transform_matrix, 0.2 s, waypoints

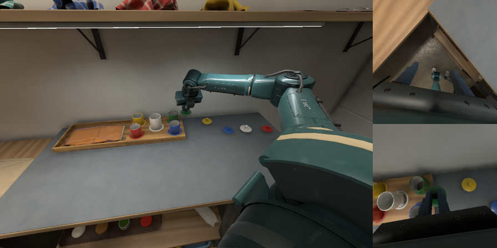R 567 -479 127, 47 -25 -84, -45 -89 1, 15. L 417 239 138, 14 0 -99, 0 -100 0, 80. Base. Head -42 36. Camera 94 -58 485, 60 -54 -59, -67 -74 0
right matrix: 0.756 -0.451 0.474 0.567 -0.374 -0.893 -0.252 -0.479 0.537 0.013 -0.844 0.127; gripper: 0.015
left matrix: 0.990 0.004 0.141 0.417 0.004 -1.000 0.001 0.239 0.141 -0.001 -0.990 0.138; gripper: 0.080
base: 0.000 0.000 0.000
head: -0.732 0.627

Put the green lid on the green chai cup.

right matrix: 0.759 -0.435 0.484 0.585 -0.358 -0.900 -0.248 -0.481 0.544 0.015 -0.839 0.126; gripper: 0.010
left matrix: 0.990 0.004 0.141 0.417 0.004 -1.000 0.001 0.239 0.141 0.000 -0.990 0.139
